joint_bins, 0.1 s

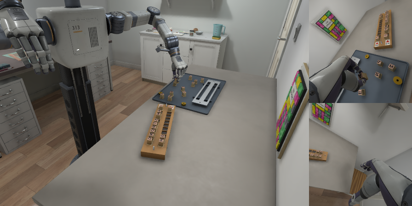R joints 99 74 -63 120 -97 93 -137, 469 -328 1261, 0 0 -100, 100 0 0, 96, tips 15 -12 123, 21 106 124, 4 106 125, -13 107 122, -28 104 102. L joints 71 99 -94 125 70 -33 14, 403 398 969, 0 0 -100, -95 32 1, 5, tips 16 -33 124, 16 -61 125, 6 -45 62, -10 -42 56, -22 -42 50. Torso joints 771. Base. Camera 1046 -487 1434, -59 63 -50, 73 69 1

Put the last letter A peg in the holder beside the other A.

128 128 128 128 128 128 128 255 128 128 128 128 128 128 128 128 128 128 128 128 128 128 128 129 113 129 133 101 109 173 0 128 128 128 128 128 128 128 128 128 128 128 128 128 128 128 128 128 128 128
